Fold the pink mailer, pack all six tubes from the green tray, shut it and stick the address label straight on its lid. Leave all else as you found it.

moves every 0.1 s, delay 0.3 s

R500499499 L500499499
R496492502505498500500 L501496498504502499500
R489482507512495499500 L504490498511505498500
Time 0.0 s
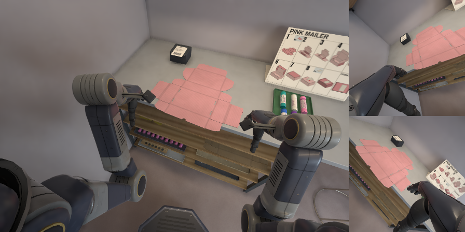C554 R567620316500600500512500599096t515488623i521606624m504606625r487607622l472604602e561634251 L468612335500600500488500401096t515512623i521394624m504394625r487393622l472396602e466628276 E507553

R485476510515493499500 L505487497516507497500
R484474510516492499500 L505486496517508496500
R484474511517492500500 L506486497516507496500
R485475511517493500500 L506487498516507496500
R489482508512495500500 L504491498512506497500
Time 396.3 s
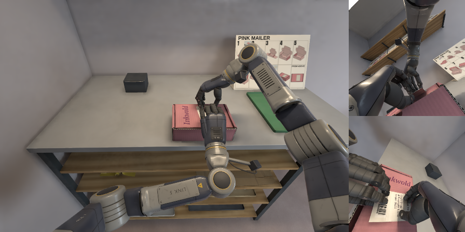C539 R534595379496600493405499532026t515525625i521566625m504566625r487567621l472569609e582572309 L536591358502535594501594465028t515476625i521433625m504433625r488432621l473430609e458617292 E499538

Rm499512504 L502499482
Rt500499500 L500499483t500499500
L499499485t501501500
L496498485
Rm499510504 L482493486498499500500e491504498
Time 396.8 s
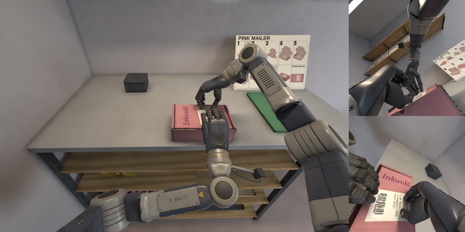C539 R534595379496600494405498532023t515529624i521566625m504567625r487567621l472569609e583573310 L536591352503534594501594466024t514472624i521433625m504433625r488432621l473430609e458619290 E499538

L467489488495497501500t500501500
L458487491493497501500r499500500
Rm499510504 L454485493493497500500
Rm499510504 L453485496493497500500e477506493
L453486500493497501500e478503495
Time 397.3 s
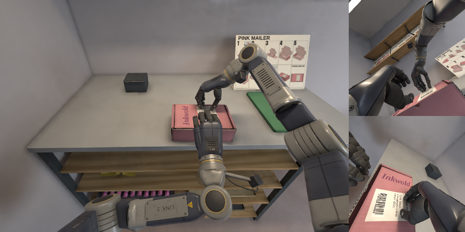C539 R534595379496600494405498532024t515528624i521566625m504567625r487567621l472569609e583573310 L526587344500539592501592461025t515473624i521433625m504433625r488432621l473430609e454621288 E499538

L453487505492497500500e480502496
L453488509492496499500e482500498
Rm499510504 L453488512492496500500e483497501
Re500499500 L454488513492496500500e483495502
L454488513492496499500e483493504
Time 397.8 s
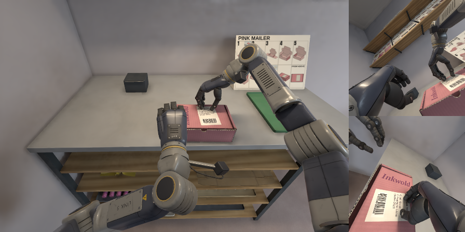C539 R534595379496600494405498532024t515528624i521566625m504567625r487567621l472569609e583573310 L500580344496552585503585448026t515474624i521433625m504433625r487432621l473430609e442625284 E499538

L457489512493497499500
L473493507495498500500
Rm500510504
hold
hold
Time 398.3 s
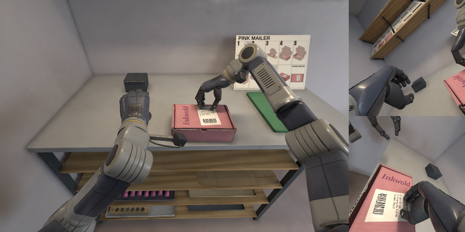C539 R534595379496600493405498532024t515528624i521566625m504566625r487567621l472569609e583572310 L476574350491564577508577437026t515474624i521433625m504433625r487432621l473430609e433622285 E499538

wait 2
L500501501
L500501502
hold
Rm499510505 L500500500
hold
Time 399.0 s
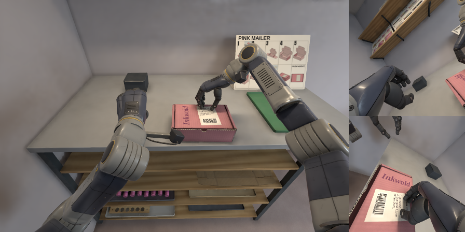C539 R534595379496600494405498532024t515528624i521566625m504566625r487567621l472569609e583572310 L476574350491564576508577436026t515474624i521433625m504433625r487432621l473430609e432621286 E499538

hold
R500507499498502499500m499510504
R500506499498504499500
R501506499499505499500
R501505499499505499500
